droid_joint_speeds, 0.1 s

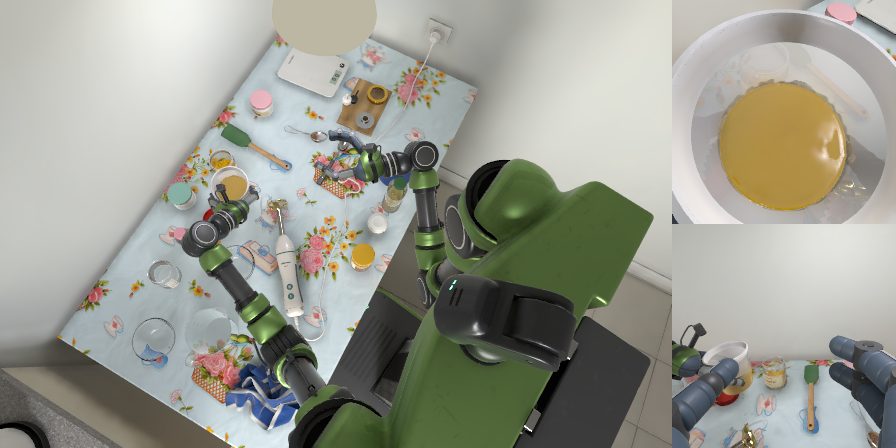R joints 42 -15 135 90 -97 33, 471 -270 312, 97 24 -9, 25 -97 0, 72, tips 0 -45 145, 12 44 147, -12 44 147. L joints -14 22 84 59 -86 53, 654 -70 141, 54 -51 -67, -65 -76 6, 81, tips 0 50 145, 12 -48 147, -12 -48 147. Torso joints 584. Base. Camera 179 137 1264, 16 -26 -95, -80 -60 3

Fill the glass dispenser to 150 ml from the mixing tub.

[-0.44, 0.01, -0.05, -0.26, 0.40, 0.19, 0.28, 0.000, -0.020, 0.000, 0.000, 0.020, 0.000, 0.000, 0.021, 0.000, 0.08, -0.03, 0.21, 0.00, -0.13, 0.14, 0.48, 0.000, 0.000, 0.000, 0.000, 0.000, 0.000, 0.000, 0.000, 0.000, 0.000, 0.000, 0.000, 0.00]
